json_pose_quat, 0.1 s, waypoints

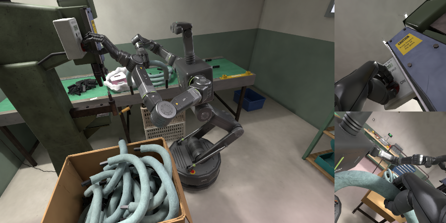R 319 -130 1122, -3 34 -94, -8 93 34, 12, tips 15 33 123, 21 60 125, 4 60 124, -12 62 121, -28 64 110. L 596 146 1349, 100 -3 0, 0 3 -100, 23, tips 14 -30 124, 21 -68 125, 4 -68 124, -12 -66 121, -28 -69 110. Base. Camera 403 978 1494, -15 -81 -57, -97 22 -7
{"right": {"position": [0.319, -0.130, 1.122], "rotation": [0.007, 0.044, -0.984, -0.175], "gripper": 0.012, "thumb": [0.015, 0.033, 0.123], "index": [0.021, 0.060, 0.125], "middle": [0.004, 0.060, 0.124], "ring": [-0.012, 0.062, 0.121], "little": [-0.028, 0.064, 0.110]}, "left": {"position": [0.596, 0.146, 1.349], "rotation": [0.499, -0.488, 0.514, -0.498], "gripper": 0.023, "thumb": [0.014, -0.030, 0.124], "index": [0.021, -0.068, 0.125], "middle": [0.004, -0.068, 0.124], "ring": [-0.012, -0.066, 0.121], "little": [-0.028, -0.069, 0.110]}, "base": [0.000, 0.000, 0.000]}

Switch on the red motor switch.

{"right": {"position": [0.318, -0.130, 1.123], "rotation": [0.006, 0.043, -0.983, -0.176], "gripper": 0.000, "thumb": [0.015, 0.041, 0.121], "index": [0.021, 0.053, 0.123], "middle": [0.004, 0.061, 0.124], "little": [-0.028, 0.062, 0.109]}, "left": {"position": [0.590, 0.146, 1.349], "rotation": [0.499, -0.489, 0.515, -0.498], "gripper": 0.030, "thumb": [0.015, -0.024, 0.124], "index": [0.021, -0.070, 0.125], "middle": [0.004, -0.070, 0.125], "ring": [-0.012, -0.071, 0.121], "little": [-0.027, -0.072, 0.110]}, "base": [0.000, 0.000, 0.001]}
